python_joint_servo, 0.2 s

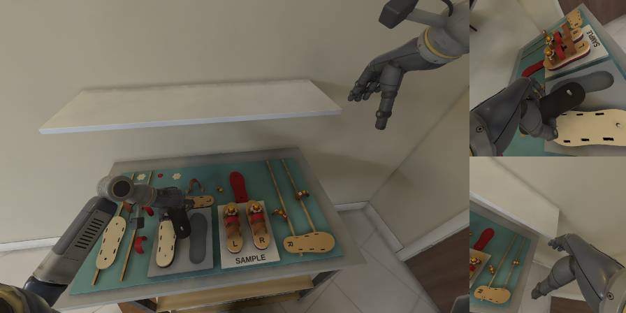R joints 47 99 -37 90 72 -115 34, 484 -256 481, 0 0 -100, 100 0 0, 96, tips 15 -12 123, 21 106 124, 4 106 125, -13 107 122, -28 104 102. L joints 75 44 -80 101 70 -77 -44, 434 217 87, 1 0 -100, -51 86 -1, 34, tips 15 -13 111, 16 -79 109, 6 -45 63, -10 -43 56, -22 -42 52. Torso joints 602. Base. Camera 117 4 669, 73 4 -68, 5 -100 0
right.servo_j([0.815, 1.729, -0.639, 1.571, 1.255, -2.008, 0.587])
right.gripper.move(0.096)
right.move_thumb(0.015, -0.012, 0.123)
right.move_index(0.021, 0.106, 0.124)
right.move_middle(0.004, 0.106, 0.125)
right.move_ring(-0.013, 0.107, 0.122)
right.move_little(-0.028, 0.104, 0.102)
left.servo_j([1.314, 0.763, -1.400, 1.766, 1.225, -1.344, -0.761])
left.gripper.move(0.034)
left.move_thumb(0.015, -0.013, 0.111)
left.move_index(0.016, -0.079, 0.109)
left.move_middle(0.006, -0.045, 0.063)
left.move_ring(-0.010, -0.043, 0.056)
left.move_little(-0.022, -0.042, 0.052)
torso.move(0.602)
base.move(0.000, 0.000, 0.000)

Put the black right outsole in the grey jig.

left.servo_j([1.291, 0.754, -1.455, 1.797, 1.254, -1.364, -0.834])
left.gripper.move(0.019)
left.move_thumb(0.016, -0.025, 0.108)
left.move_index(0.017, -0.068, 0.106)
